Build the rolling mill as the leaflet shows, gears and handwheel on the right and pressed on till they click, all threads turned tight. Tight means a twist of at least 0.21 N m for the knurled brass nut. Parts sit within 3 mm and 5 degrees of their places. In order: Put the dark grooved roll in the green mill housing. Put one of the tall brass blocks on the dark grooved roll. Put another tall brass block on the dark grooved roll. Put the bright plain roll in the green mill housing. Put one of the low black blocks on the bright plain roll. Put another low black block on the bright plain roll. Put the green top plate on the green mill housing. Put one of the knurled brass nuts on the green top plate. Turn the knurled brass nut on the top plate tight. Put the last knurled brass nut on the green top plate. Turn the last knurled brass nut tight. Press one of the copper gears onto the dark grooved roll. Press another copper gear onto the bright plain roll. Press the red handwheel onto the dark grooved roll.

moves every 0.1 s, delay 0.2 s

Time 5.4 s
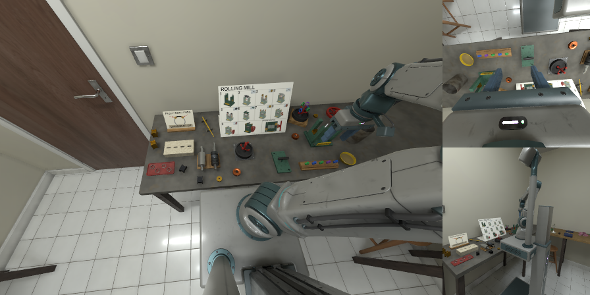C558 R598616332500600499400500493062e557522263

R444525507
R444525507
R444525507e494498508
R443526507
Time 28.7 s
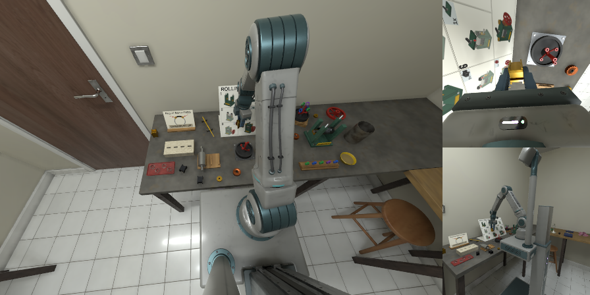C558 R533659390500600500517500402028e527536328

R564485499499528500500
R564486499499528500500e516502503
R564486499500529500500e516504505
R563486499500529499500e517505506
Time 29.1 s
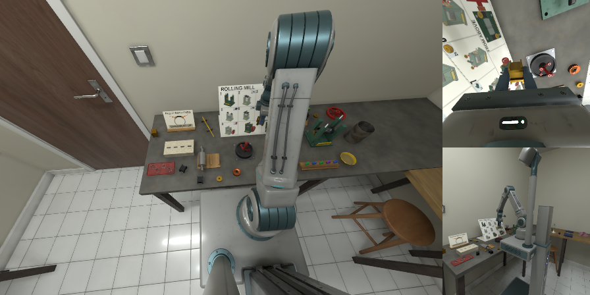C558 R556653389500600500481500402028e533535327

R563485498500528499500e519507507
R563485498500528500500e521509509
R564485498500528500500e522511511
R564486499501529500500
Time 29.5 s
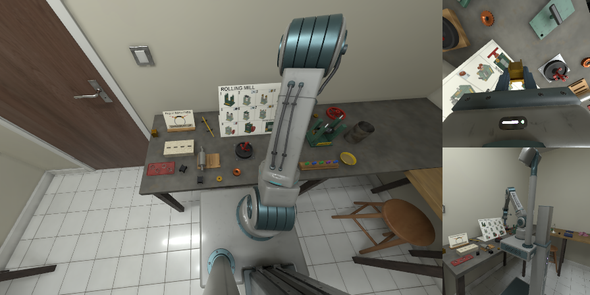C558 R583648388500600500442500418028e541537330

R563486499501529500500
R563486498500528500500
R561488498500527500500
R556492499500525500500
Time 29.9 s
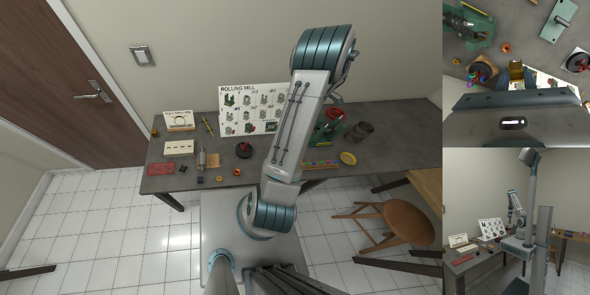C558 R613641388500600500411500454028e554545336

R545497499500520499500
R533501499500515499500
R519504499500509500500
R509505500500504500500
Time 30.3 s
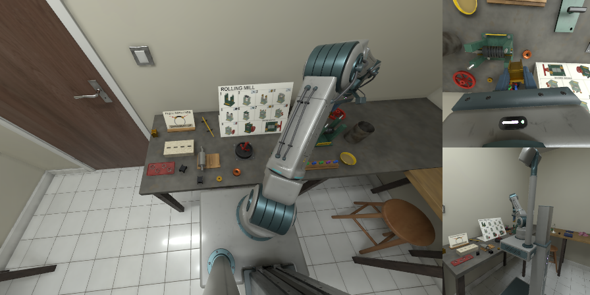C558 R633639387500600500402500482028e563552339

R502503500
R499501500
hold
hold
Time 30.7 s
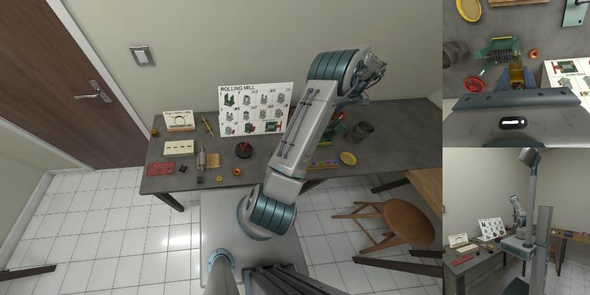C558 R638641387500600500400500491028e567556340

hold
hold
R500502500e498503503
R500506500500501500500
R500512500
